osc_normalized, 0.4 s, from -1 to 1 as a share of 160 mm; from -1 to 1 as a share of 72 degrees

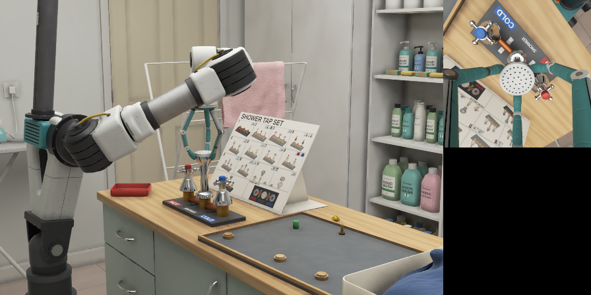R 485 -65 1060, 0 0 -100, -21 98 0, 50, tips 0 -32 198, 27 15 199, -27 16 199. Base. Camera -575 -1607 1430, 58 79 -18, 81 -59 -1

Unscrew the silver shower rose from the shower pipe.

[0.000, 0.002, 0.001, -0.003, -0.005, 0.222, 0.60, 0.000, 0.000, 0.000, 0.001, -0.007, 0.000, 0.007, 0.004, -0.006, 0.000, 0.000, 0.000]
